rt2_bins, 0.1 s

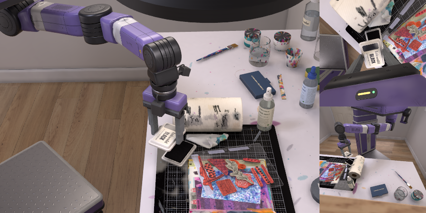R 359 -704 103, 0 -1 -100, 28 -96 1, 69. Camera -251 -1388 950, 51 59 -63, 73 -68 -5

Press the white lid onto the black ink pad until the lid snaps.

0 135 126 117 127 127 128 118
